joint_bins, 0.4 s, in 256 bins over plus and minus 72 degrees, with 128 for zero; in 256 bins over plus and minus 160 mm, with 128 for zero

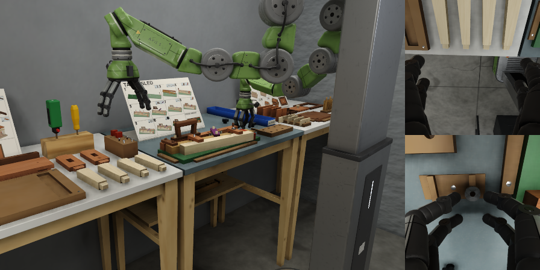R joints 6 12 24 63 137 123 41, 551 -244 34, 0 0 -100, 0 100 0, 30, tips 18 -23 146, 18 23 146, -18 23 146, -18 -23 147. L joints 45 2 76 40 75 -165 120, 408 528 244, 0 0 -100, 0 -100 0, 126, tips 18 74 147, 18 -74 147, -18 -74 147, -18 74 147. Torso joints 824. Base. Camera -467 1020 436, 70 -66 -27, -69 -73 1

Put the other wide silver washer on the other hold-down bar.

128 129 127 127 129 126 129 61 128 128 128 128 128 128 128 128 128 128 128 128 128 128 128 128 128 128 128 255 128 128 128 128 128 128 128 128 128 128 128 128 128 128 128 128
